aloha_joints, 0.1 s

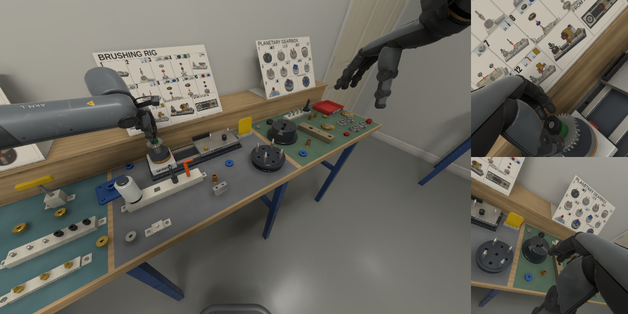R joints 87 102 -49 118 103 -81 34, 510 -290 1209, 0 0 -100, 99 17 0, 96, tips 17 -13 122, 29 106 123, 6 107 125, -18 107 121. L joints 95 90 -92 116 70 -64 71, 614 308 1022, 0 -1 -100, -96 -30 1, 36, tips 17 -20 123, 26 -73 125, 6 -73 125, -13 -40 66. Torso joints 580. Base. Head 0 42. Camera 133 0 1342, 74 0 -67, 0 -100 0
[1.656, 1.569, -1.600, 2.031, 1.227, -1.119, 1.243, 0.38, 0.017, -0.020, 0.123, 0.026, -0.073, 0.125, 0.006, -0.073, 0.125, -0.013, -0.040, 0.066, 1.517, 1.783, -0.853, 2.064, 1.805, -1.405, 0.587, 1.00, 0.017, -0.013, 0.122, 0.029, 0.106, 0.123, 0.006, 0.107, 0.125, -0.018, 0.107, 0.121, 0.580, 0.000, 0.000, 0.000, 0.001, 0.733]

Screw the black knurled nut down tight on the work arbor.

[1.719, 1.421, -1.648, 1.971, 1.203, -1.443, 1.729, 0.38, 0.017, -0.021, 0.123, 0.026, -0.073, 0.125, 0.006, -0.073, 0.125, -0.013, -0.041, 0.066, 1.517, 1.782, -0.853, 2.062, 1.805, -1.405, 0.585, 1.00, 0.017, -0.013, 0.122, 0.029, 0.106, 0.124, 0.006, 0.107, 0.125, -0.018, 0.107, 0.121, 0.580, 0.000, 0.000, 0.000, 0.003, 0.733]
